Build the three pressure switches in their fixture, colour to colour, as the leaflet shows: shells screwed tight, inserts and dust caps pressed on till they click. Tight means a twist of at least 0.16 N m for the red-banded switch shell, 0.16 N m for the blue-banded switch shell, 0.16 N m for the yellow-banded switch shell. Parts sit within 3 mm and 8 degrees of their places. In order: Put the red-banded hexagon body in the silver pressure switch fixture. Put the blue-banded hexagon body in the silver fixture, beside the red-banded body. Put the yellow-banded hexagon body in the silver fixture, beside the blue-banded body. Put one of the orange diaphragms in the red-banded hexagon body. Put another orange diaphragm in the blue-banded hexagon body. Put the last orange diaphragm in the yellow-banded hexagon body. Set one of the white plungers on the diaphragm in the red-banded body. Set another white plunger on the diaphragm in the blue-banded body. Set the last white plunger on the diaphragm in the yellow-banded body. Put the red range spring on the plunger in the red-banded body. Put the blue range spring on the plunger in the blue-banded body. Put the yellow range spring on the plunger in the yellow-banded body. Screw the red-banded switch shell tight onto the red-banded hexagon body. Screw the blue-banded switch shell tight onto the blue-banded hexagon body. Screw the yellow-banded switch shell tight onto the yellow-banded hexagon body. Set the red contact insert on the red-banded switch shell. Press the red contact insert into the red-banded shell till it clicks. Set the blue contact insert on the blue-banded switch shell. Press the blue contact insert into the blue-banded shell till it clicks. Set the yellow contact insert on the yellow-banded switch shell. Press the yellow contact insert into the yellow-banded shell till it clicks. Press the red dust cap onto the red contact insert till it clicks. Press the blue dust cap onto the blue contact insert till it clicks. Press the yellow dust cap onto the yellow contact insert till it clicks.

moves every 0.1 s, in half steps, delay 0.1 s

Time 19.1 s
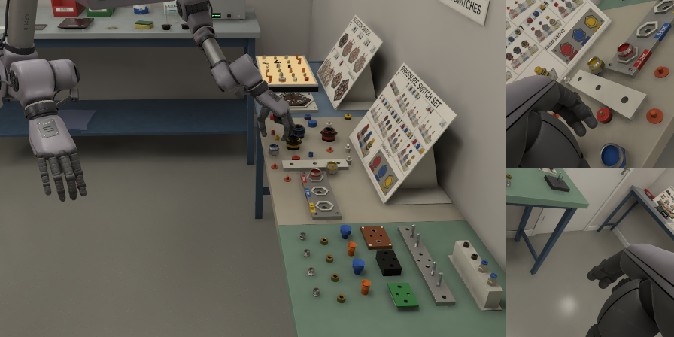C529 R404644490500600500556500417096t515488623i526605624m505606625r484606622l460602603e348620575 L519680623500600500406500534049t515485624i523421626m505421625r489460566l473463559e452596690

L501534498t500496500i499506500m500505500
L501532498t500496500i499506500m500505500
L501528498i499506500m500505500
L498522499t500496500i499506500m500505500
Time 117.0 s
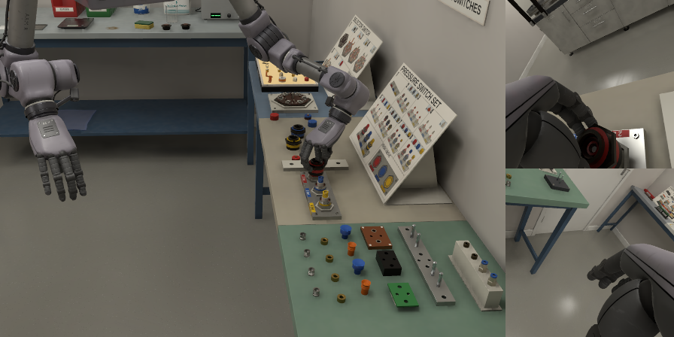C529 R404644490500600500556500417096t515488623i526605624m505606625r484606622l460602603e349620575 L547682581501600499588500547045t515483624i523423625m505424625r488458556l472460551e511613643

L502498501502598501500
L503498499504560501500
L503498499504522499500
L502498501
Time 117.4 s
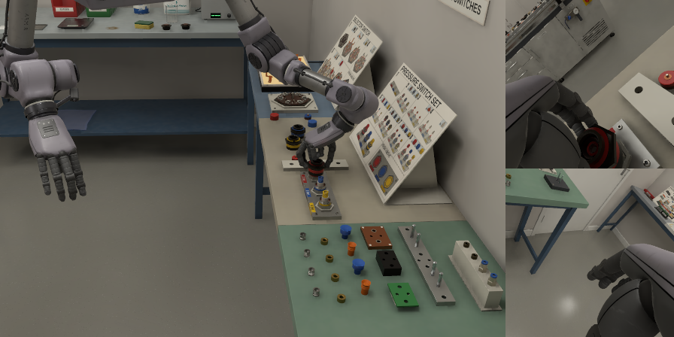C529 R404644490500600500556500417096t515488623i526605624m505606625r484606622l460602603e349620575 L547682581500600499600500495045t515484624i523424625m505424625r488458556l472460551e511614623

hold
L502498501500500500500t501480496i499511498m500510497r500499500
L502500501500498500500t500493499i500504499m500504499r500499500
Lt500501500i500499500m500499500r500501500
Lr500501500
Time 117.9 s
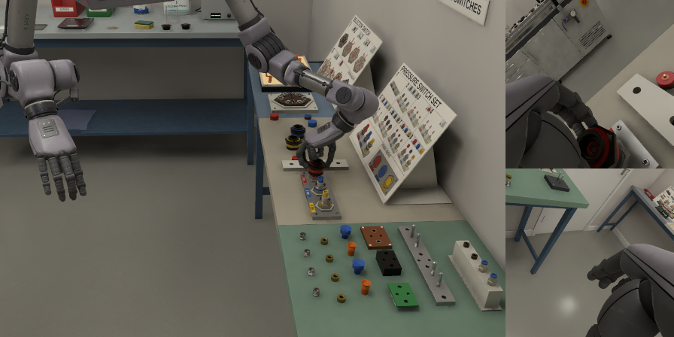C529 R404644490500600500556500417096t515488623i526605624m505606625r484606622l460602603e348620575 L547682581500600500600500493046t514484624i523423625m505424625r488457556l472460551e511614622

L500500500500504500500t500501500i500499500
Lm500499500
L500500500500492500500t500503500i500498500m500497500
L502498501501456498500t500507500i501493500m500493500r500501503l500501502
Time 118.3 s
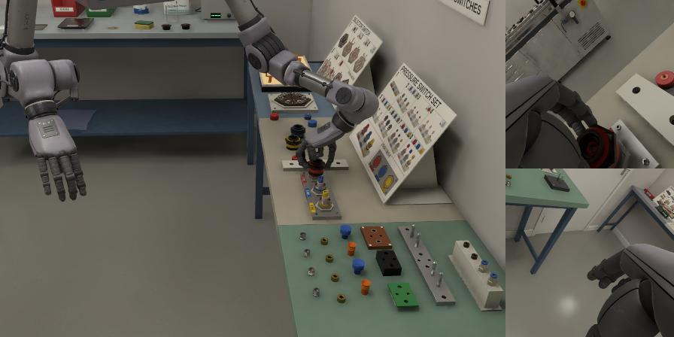C529 R404644490500600500556500417096t515488623i526605624m505606625r484606622l460602603e348620575 L547682581500600500600500492049t514486624i523421625m505422625r488458556l472460551e511614622

L502498501501418498500i501492500m500493500r500501505l500502505
L501496503498400499500t501504500i500495500r500501507l501502506
L499496502497396501500i500499500r500501506l500501505
L497496501497396501500i500501500r500501505l500501503
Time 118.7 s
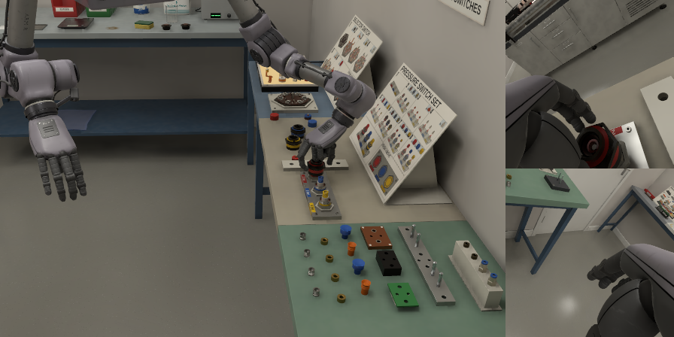C529 R404644490500600500556500417096t515488623i526605624m505606625r484606622l460602603e348620575 L548682581501600501591498541063t514492624i524414625m505415625r489459561l473462556e512613637

L498496499497394501500l500500502
L498498499496396501500
L498500499496396499500l500500501
L498500499498396499500
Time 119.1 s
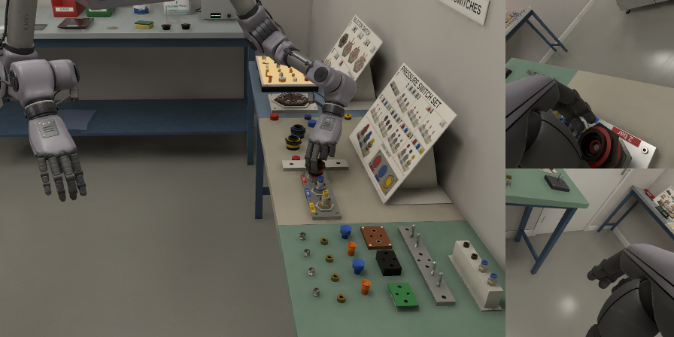C529 R404644490500600500556500417096t515488623i526605624m505606625r484606622l460602603e348620575 L548681581500600501536499593063t515492624i524414625m505414625r489460566l473462559e507610659

L496500499498396499500
L499500497499394497500
L499500497499396497500
L499498497499396497500
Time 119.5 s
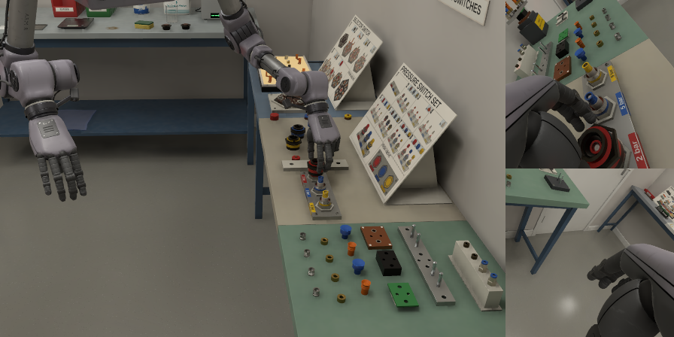C529 R404644490500600500556500417096t515488623i526605624m505606625r484606622l460602603e348620575 L547681581499600501470499595063t515492624i524414625m505414625r489460566l473462560e489614664

L498500499501398496500
L500500500501394496500
L499500497501396498500
L501500498501396498500
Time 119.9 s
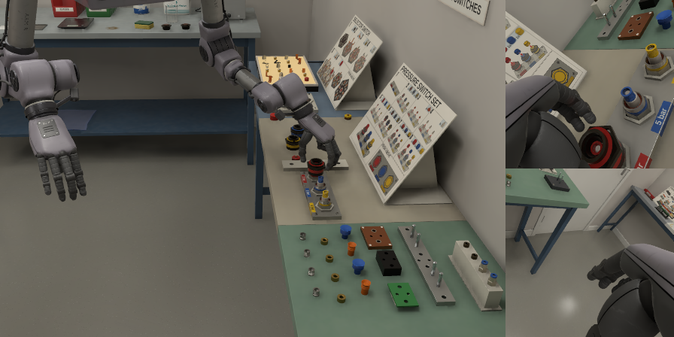C529 R404644490500600500556500417096t515488623i526605624m505606625r484606622l460602603e349620575 L547681581499600500412499547063t515492624i524414625m505414625r489460566l473462560e472622652

L501500498503396499500
L501500498503396499500
L501498498503396499500
L499498497503394499500
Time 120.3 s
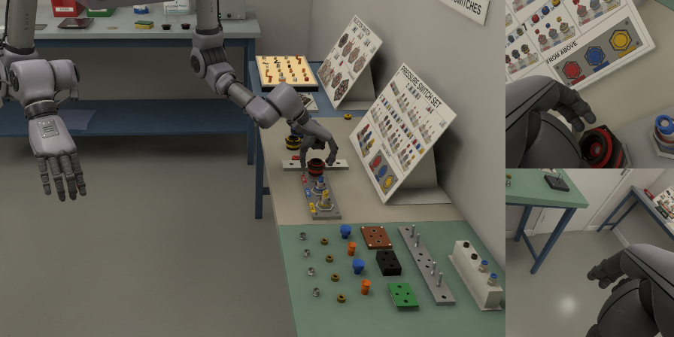C529 R404644490500600500556500417096t515488623i526605624m505606625r484606622l460602603e349620575 L547681581499600499407499464063t515492624i524414625m505414625r489460566l473462560e469625633

L499498497502402501500
L501498498504440501500
L500498500504476501500
hold
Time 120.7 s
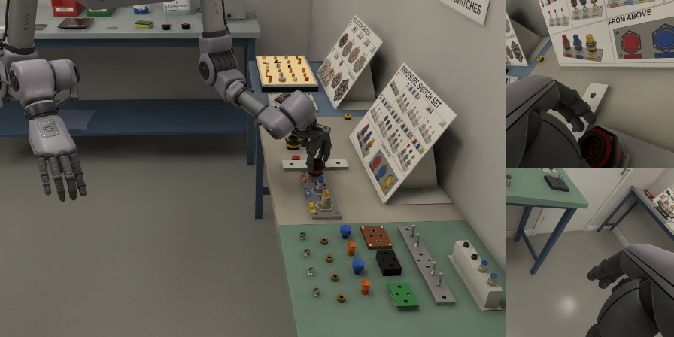C529 R404644490500600500556500417096t515488623i526605624m505606625r484606622l460602603e348620575 L548681581500600499447499415063t515492624i524414625m505414625r489460566l473462560e477624617

hold
L500502500500502500500t500498500i500503500m500502500
L500504500t500495500i499506500m500505500
L500506500500502500500t500495500
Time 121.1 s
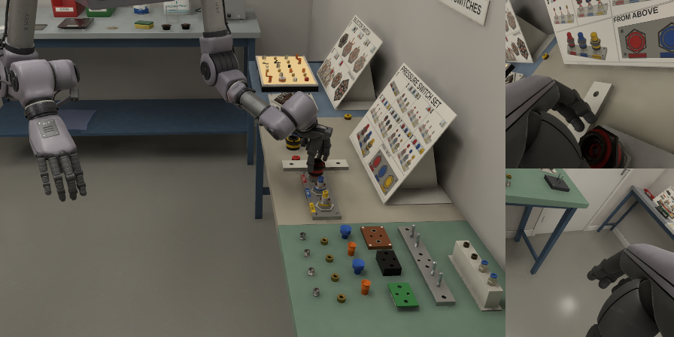C529 R404644490500600500556500417096t515488623i526605624m505606625r484606622l460602603e348620575 L547681581500600500449500414062t515492624i524415625m505414625r489460566l473462560e477624617

Lt500495500i499505500m500505500
L500502500500504500500t500496500i500505500m500505500
Lt500496500i500505500m500505500
Lt500496500i500501500m500505500
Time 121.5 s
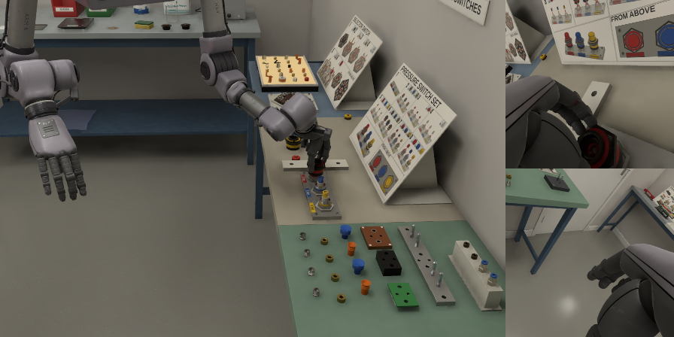C529 R404644490500600500556500417096t515488623i526605624m505606625r484606622l460602603e348620575 L547682581500600500447500415050t515486624i523422625m505421625r489460566l473462560e477624617

L500500500500506500500t500501500i500499500m500502500
L500502500500542500500t500491499i500504500m500504499r500500499l500500499
L500502500500580500500t501481497i499510499m500508498r500500497l500500497
L497502501500598500500t501473495i499514498m500512497
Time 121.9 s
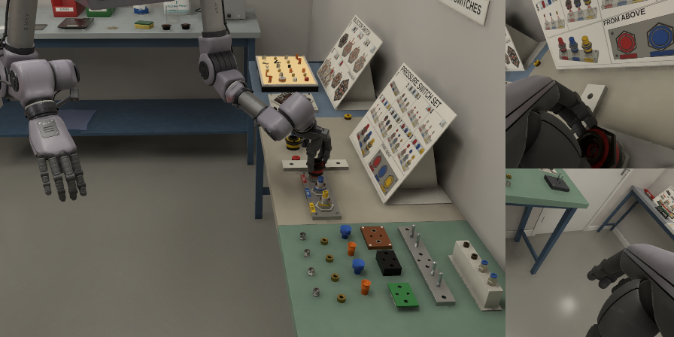C529 R404644490500600500556500417096t515488623i526605624m505606625r484606622l460602603e348620575 L548682581500600500436500423048t516486624i523422625m505423625r489460565l473462559e475625620

L499500502500604500500m500511497r500500497
L499500502498604499500t501474494i499516497m500513496r500500497l500500498
L499500504498606499500l500500498
L499500504498606499500r500500497l500500498
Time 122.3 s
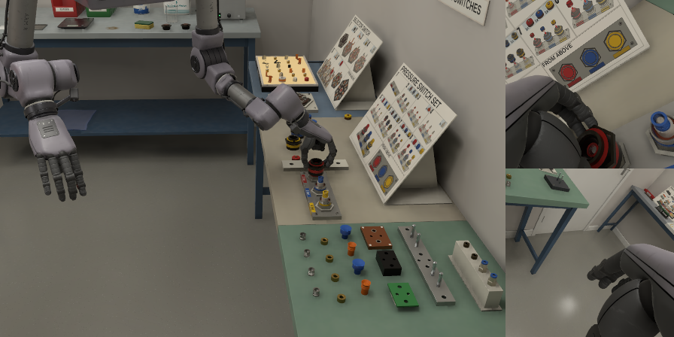C529 R404644490500600500556500417096t515488623i526605624m505606625r484606622l460602603e348620575 L547682581499600501401499486045t515484624i523423625m505424625r489460562l473462556e468625637

L501502503500604500500r500499497l500500498
L501500503500602500500
L501500504497602501500r500499498l500499498
L501500504497604501500
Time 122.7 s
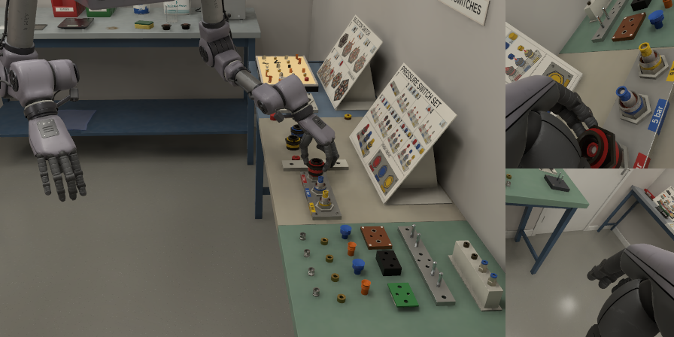C529 R404644490500600500556500417096t515488623i526605624m505606625r484606622l460602603e348620575 L547682581500600501420499559045t515484624i523423625m505424625r488459558l473462554e475620655

L501500504500606500500
L501502503499604502500r500499499l500499499
L501502503499602502500
L503500503499602502500
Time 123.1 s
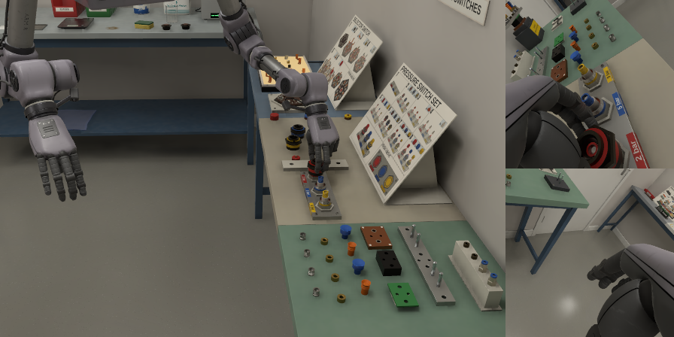C529 R404644490500600500556500417096t515488623i526605624m505606625r484606622l460602603e348620575 L547682581501600501475499597045t515483624i523423625m505424625r488459557l473462552e494613664

L503500503501602503500r500499499l500499499
L504500501501604503500
L504500501501606503500
L504500501501604503500
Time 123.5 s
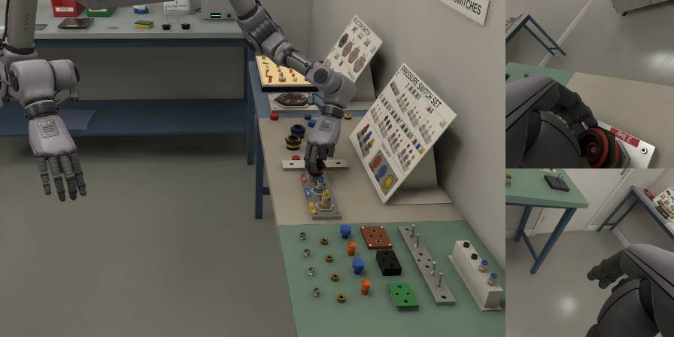C529 R404644490500600500556500417096t515488623i526605624m505606625r484606622l460602603e349620575 L547682581501600500548499588045t515483624i523423625m505424625r488458556l472460551e508611654

L504500501502604501500
L504500501502606501500
L503500499502598501500
L503498499502562501500
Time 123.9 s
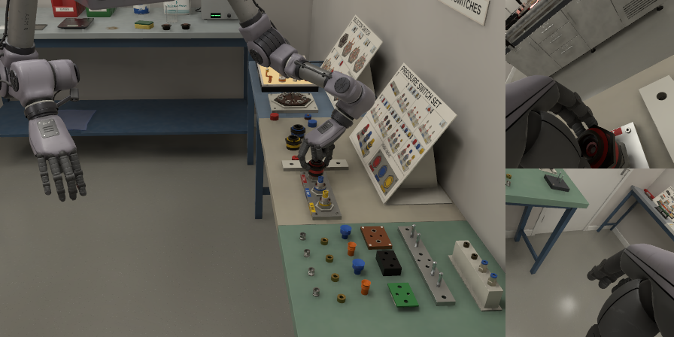C529 R404644490500600500556500417096t515488623i526605624m505606625r484606622l460602603e349620575 L547682581500600499598500520045t515483624i523423625m505424625r488457556l472460551e512614631

hold
L502500501503504499500
hold
hold
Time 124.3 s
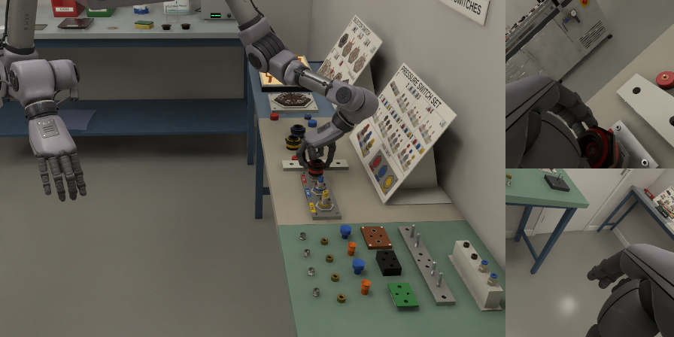C529 R404644490500600500556500417096t515488623i526605624m505606625r484606622l460602603e349620575 L547682581500600500600500493045t515483624i523423625m505424625r488457556l472460551e511614622

Lt502480496i499511498m500510498
L503500499500498500500t500493499i500504499m500503499
L503500499500500500500t500501500i500499500m500499500
L501500498500504500500
Lt500501500
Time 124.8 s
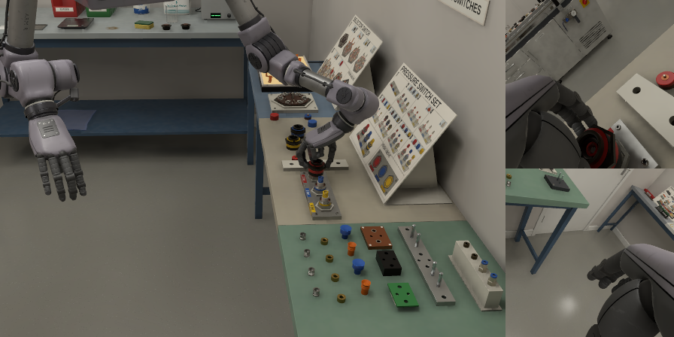C529 R404644490500600500556500417096t515488623i526605624m505606625r484606622l460602603e348620575 L547682581500600500600500493048t515485624i523421625m505422625r488457556l472460551e511614622

L500500500501492498500t500501500i500499500m500499500
L502500501501454498500t500503500i500498500m500497500
L501498503498418499500t500507500i501493500m500493500r500501503l500501502
L501496504498400499500m500491500r500501505l501502505
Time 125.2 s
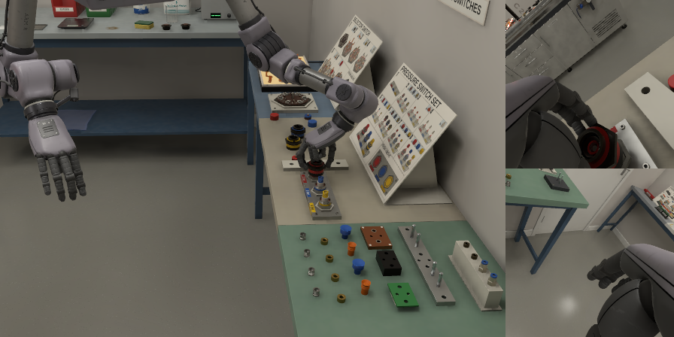C529 R404644490500600500556500417096t515488623i526605624m505606625r484606622l460602603e348620575 L547682581501600500599499515052t515487624i524420625m505420625r488457556l472460551e511614625

L499496502497398501500t500504500i500496500m500493500r500501506l501502506
L498496499497396501500m500497500r500501506l500501505
L500496500497394501500m500501500r500501505l500500504
L498498499497396501500r500501504
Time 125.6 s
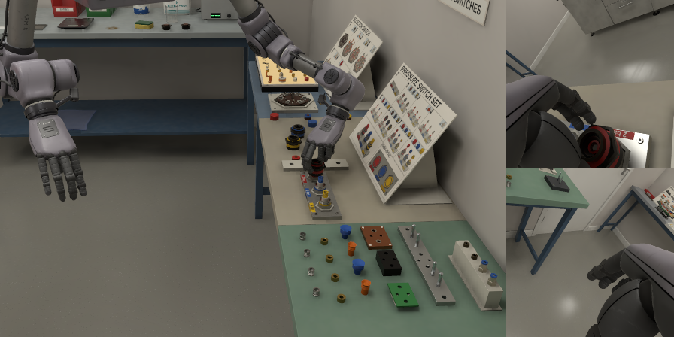C529 R404644490500600500556500417096t515488623i526605624m505606625r484606622l460602603e348620575 L548681581501600501561498579064t515492624i524414625m505412625r489459563l473462557e510611649

L498500499498396499500m500502500
L498500499498396499500
L498500499496396499500
L498500499497396497500
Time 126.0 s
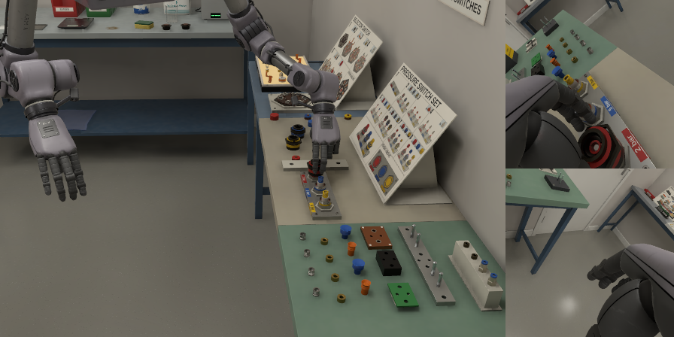C529 R404644490500600500556500417096t515488623i526605624m505606625r484606622l460602603e348620575 L548681581499600501489499599063t515492624i524414625m505414625r489460566l473462559e500611664

L498500499499396497500
L499500497501394498500
L499500497501396498500
L499500497501394496500
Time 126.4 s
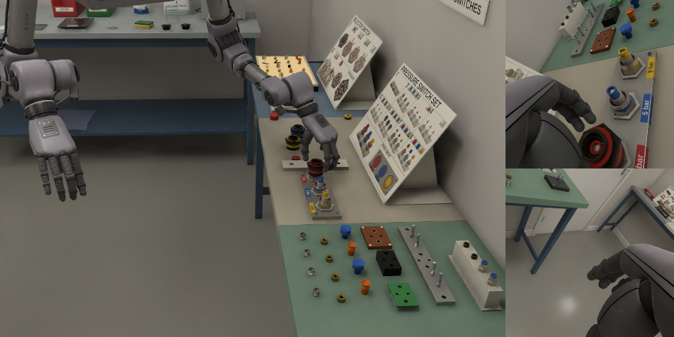C529 R404644490500600500556500417096t515488623i526605624m505606625r484606622l460602603e348620575 L548681581499600500423499563063t515492624i524414625m505414625r489460566l473462559e479618660

L500502500503396497500
L501500498503396499500
L501498498501396498500
L500500500503398499500
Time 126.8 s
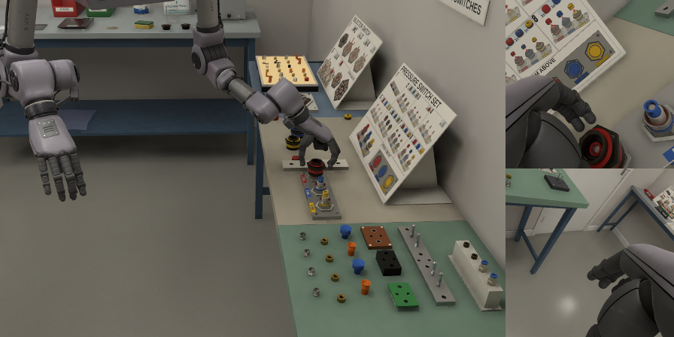C529 R404644490500600500556500417096t515488623i526605624m505606625r484606622l460602603e349620575 L547681581499600499400499492063t515492624i524414625m505414625r489460566l473462559e468624642

L500500500503396499500
L501498498503396499500
L498498499502402501500
L498498499504438501500
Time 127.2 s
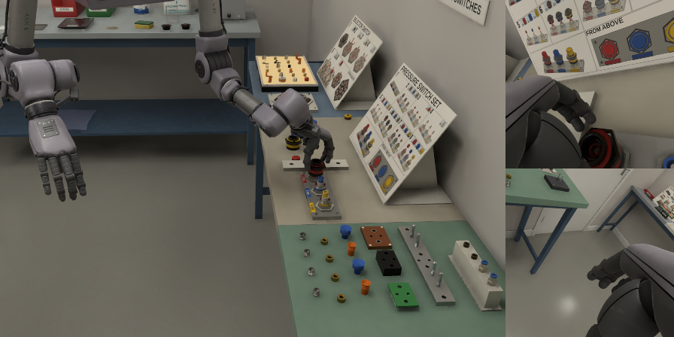C529 R404644490500600500556500417096t515488623i526605624m505606625r484606622l460602603e349620575 L548681581500600499434499425063t515492624i524414625m505414625r489460566l473462559e473625623

L500500500504478501500
hold
hold
Lt500498500i500502500m500502500
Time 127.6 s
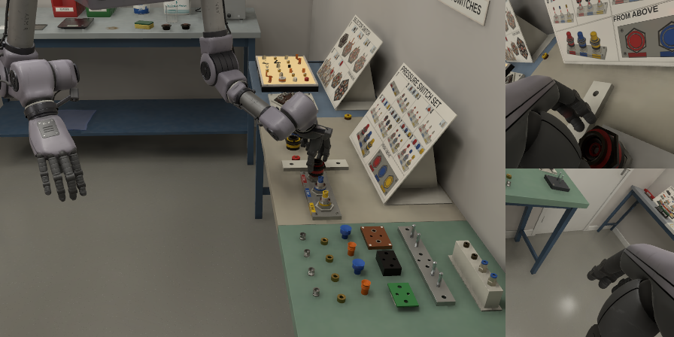C529 R404644490500600500556500417096t515488623i526605624m505606625r484606622l460602603e348620575 L547681581500600500449500414063t515492624i524414625m505414625r489460566l473462559e477624617

L500504500t500495500i500505500m500505500
L500506500500498500500m500505500
L500504500500494500500t500495500i500505500m500505500
L500502500500492500500t500496500i500505500m500505500
L500500500500492500500t500496500i500505500m500505500
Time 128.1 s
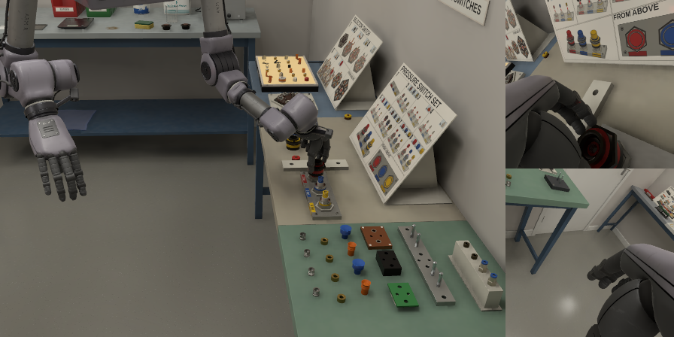C529 R404644490500600500556500417096t515488623i526605624m505606625r484606622l460602603e348620575 L547682581500600500450500413053t515488624i524419625m505419625r489460566l473462559e477624616

L500500500t500496500i500505500m500505500
L500500500500504500500t500501500i500499500m500502500
L500500500500542500500t501491499i500504500m500504499r500500499l500500499
L500502500500582500500t501481497i499509499m500508498r500500497l500500497
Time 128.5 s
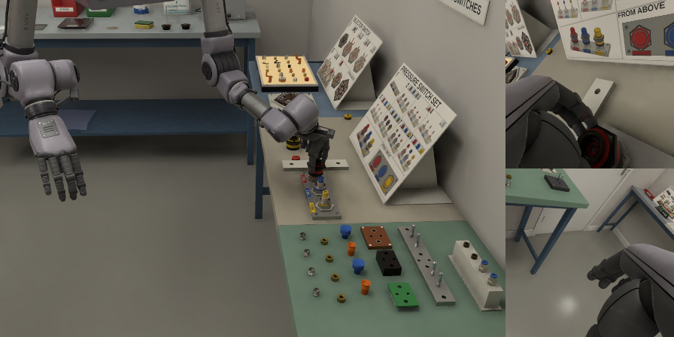C529 R404644490500600500556500417096t515488623i526605624m505606625r484606622l460602603e348620575 L548682581500600500453500412048t515486625i523423625m505423626r489460566l473462559e478624616

L497502501500602500500t502473494i499514497m500511496
L497500501498606499500m500511497r500500497
L499500502498604499500t501473494i499515497m500513496r500500497l500500498
L499500502500606500500l500500498
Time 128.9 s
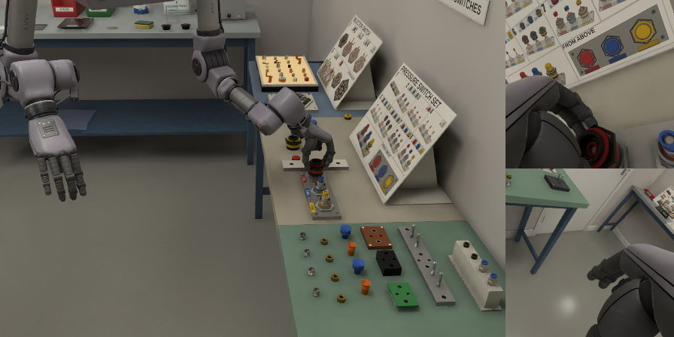C529 R404644490500600500556500417096t515488623i526605624m505606625r484606622l460602603e348620575 L547682581499600501412500452045t515484624i523423625m505424625r489460563l473462557e469625631

L499500502500608500500r500500497l500500498
L499500502498606499500m500513497r500499497l500499498
L499500504498606499500
L501500504497604501500t502473494r500499498l500499498
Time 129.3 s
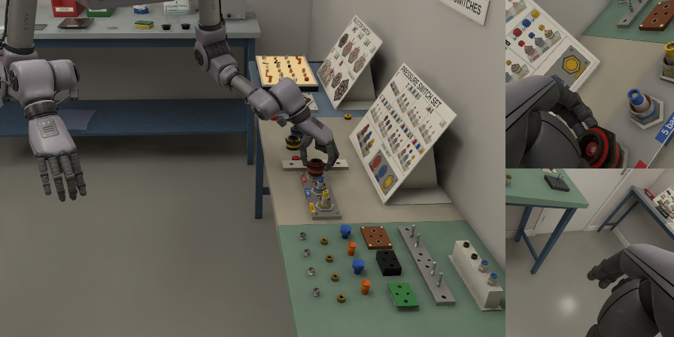C529 R404644490500600500556500417096t515488623i526605624m505606625r484606622l460602603e348620575 L547682581500600501404499529045t515484624i523423625m505425625r489460560l473462554e471622650

L501500503497608501500
L501500503499606502500r500499498l500499498
L501500503499606502500
L501500504499604502500
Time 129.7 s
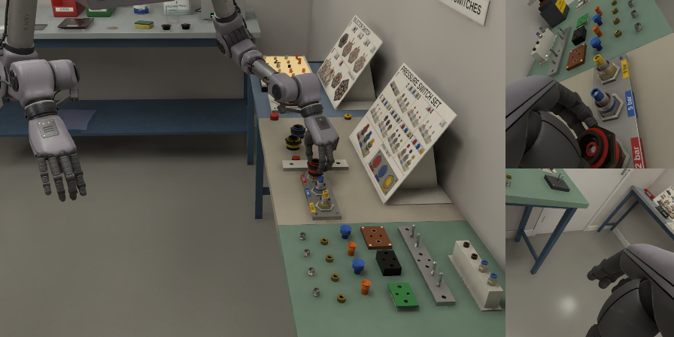C529 R404644490500600500556500417096t515488623i526605624m505606625r484606622l460602603e348620575 L547682581501600501462499593045t515484624i523423625m505425625r488458557l472461552e488615663

L501500503499604502500
L501500503499606502500
L503500503499608502500
L504500501501606503500
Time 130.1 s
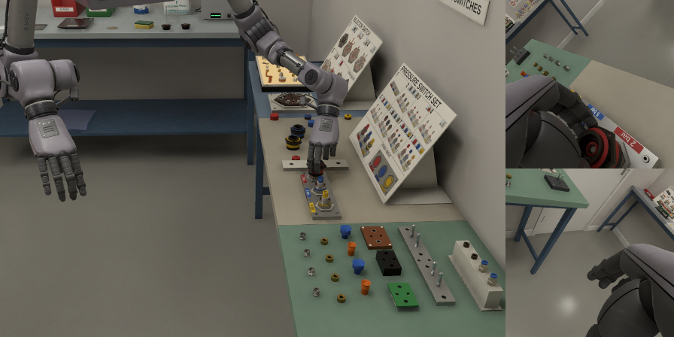C529 R404644490500600500556500417096t515488623i526605624m505606625r484606622l460602603e348620575 L547682581501600500537499593045t515484624i523423625m505424625r488458556l472460551e506610659

L502500501502608501500
L502500501502608501500
L504500501502608501500
L502500501502598501500
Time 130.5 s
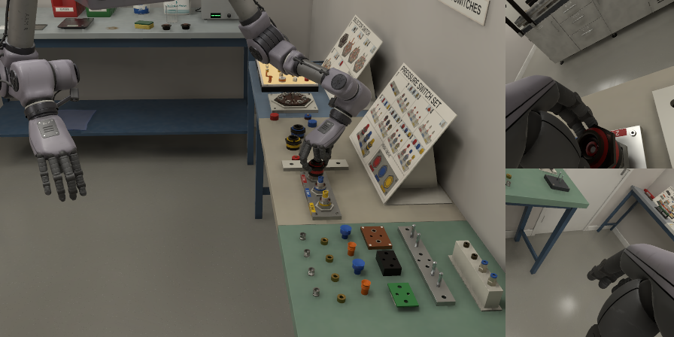C529 R404644490500600500556500417096t515488623i526605624m505606625r484606622l460602603e349620575 L547683581501600499588500548045t515484624i523423625m505424625r488458556l472460551e512613637

L502498501502562501500
L503498499
hold
L501500498503500499500
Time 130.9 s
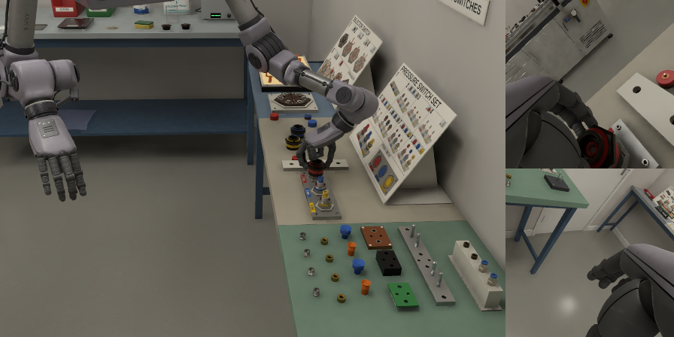C529 R404644490500600500556500417096t515488623i526605624m505606625r484606622l460602603e349620575 L547682581499600499600500493045t515484624i523423625m505424625r488458556l472460551e511614623

hold
hold
L502500501t502480496i499511498m500510497
L502500501500498500500t501493499i500504499m500504499
L502500501500500500500t500501500i500499500m500499500
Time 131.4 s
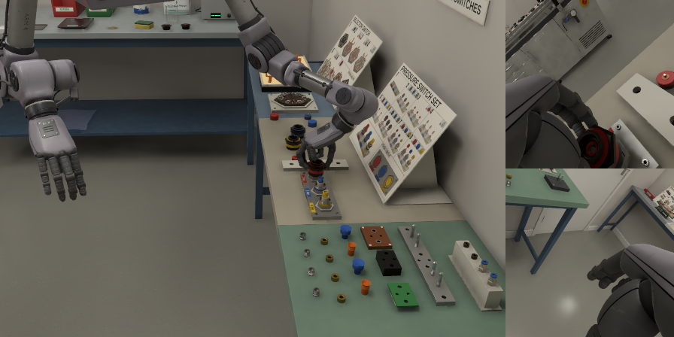C529 R404644490500600500556500417096t515488623i526605624m505606625r484606622l460602603e348620575 L547682581500600500600500493045t515484624i523423625m505424625r488458556l472460551e511614622

L502500501500504500500
Lt500501500
L500500500501492498500t500501500i500499500m500499500
L500500500501454498500t500503500i500498500m500497500
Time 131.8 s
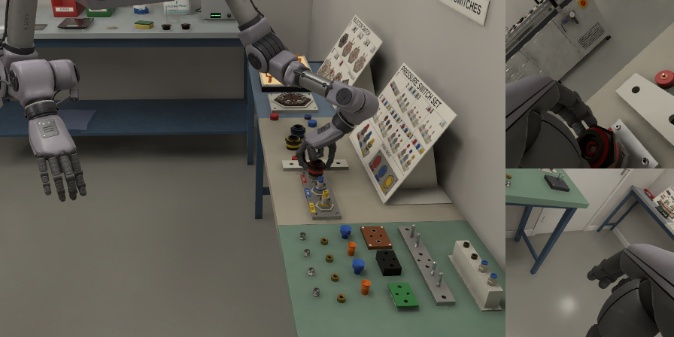C529 R404644490500600500556500417096t515488623i526605624m505606625r484606622l460602603e348620575 L547682581499600500600500492049t515485624i523421625m505422626r488458556l472460551e511614622

L502498501500414500500t500506500i501493500m500493500r500501503l500501502
L501496503498396499500t500506500i501493500m500491500r500501505l500501504
L499496502498394499500i500496500m500493499r500501506l500501504
L498496499497392501500m500497499r500501506l500501505
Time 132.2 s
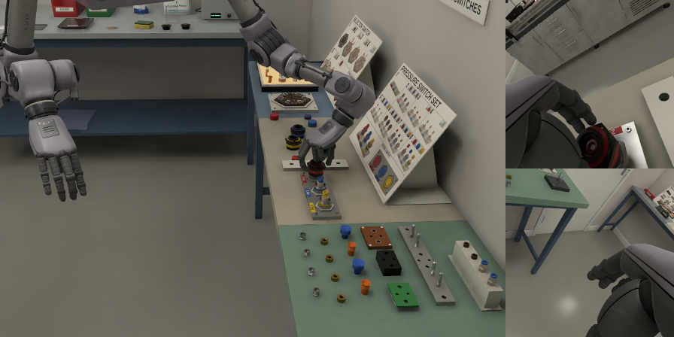C529 R404644490500600500556500417096t515488623i526605624m505606625r484606622l460602603e348620575 L548682581501600501590498543060t515490624i524415625m505415626r488459558l473461553e512613638

L500496500497390501500m500501500r500501505l500501504
L497498501496390501500l500501504
L497500501496392499500r500500502
L496500499498392499500m500501500r500500501
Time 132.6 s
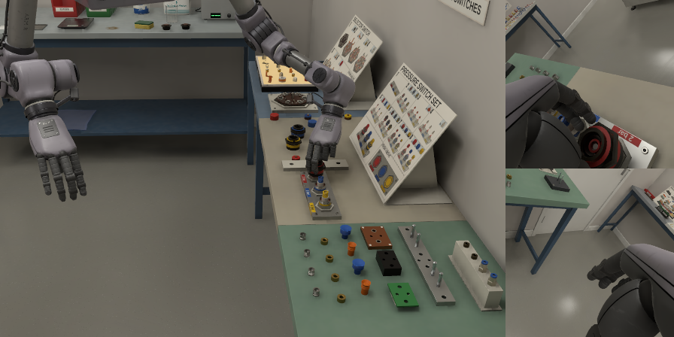C529 R404644490500600500556500417096t515488623i526605624m505606625r484606622l460602603e348620575 L548682581500600502532498595063t515492624i524414625m505413625r489460565l473462558e506610660

L499498497498392499500t500499500
L499498497497390497500
L498500499499392497500
L496500499501392498500
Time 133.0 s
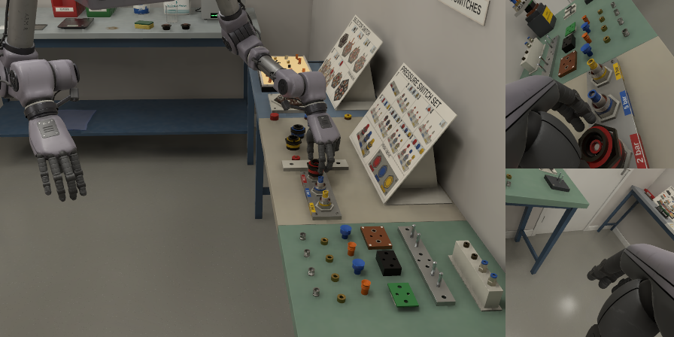C529 R404644490500600500556500417096t515488623i526605624m505606625r484606622l460602603e348620575 L548681581499600501454499589063t515492624i524414625m505414625r489460566l473462560e487615664

L499500497501394496500
L499500497501392496500
L501500498501398498500
L501498498501434498500
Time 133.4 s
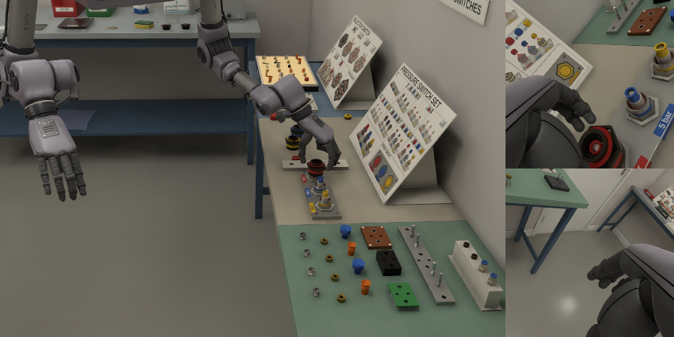C529 R404644490500600500556500417096t515488623i526605624m505606625r484606622l460602603e349620575 L547682581499600500405499530062t515492624i524414625m505414625r489460566l473462560e470622649

hold
L499502502503496499500
hold
hold
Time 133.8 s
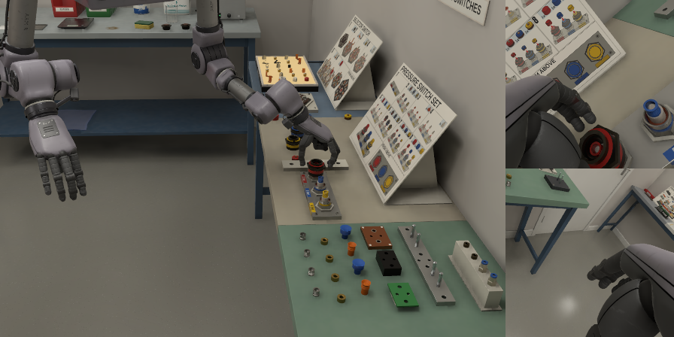C529 R404644490500600500556500417096t515488623i526605624m505606625r484606622l460602603e348620575 L547681581500600500400500501062t515492624i524414625m505414625r489460566l473462560e468624642

L500502500t500498500i500502500m500502500
L500504500500502500500t500495500i499505500m500505500
L500504500500498500500i499505500
L500504500500494500500t500495500i500505500m500505500
